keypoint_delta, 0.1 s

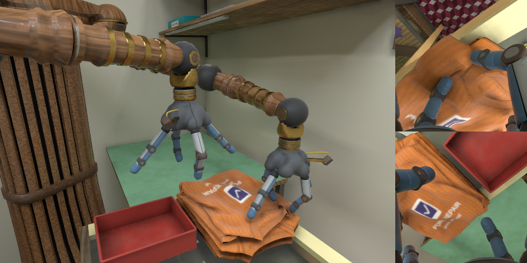R -35 279 642, 0 100 0, -43 0 90, 109, tips 0 -64 179, 146 0 158, 0 64 179, -144 0 160. L 253 429 681, -1 100 3, 59 3 -81, 47, tips 0 33 179, 137 0 165, 0 -34 179, -146 0 157. Base. Camera 1377, -1 28 96, 100 3 0

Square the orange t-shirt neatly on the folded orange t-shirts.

R500500500502500496498500504t500500500m500500500r497500497 L501498500501500496497500504t500499500i506500495m500497501r500500500 B500500500
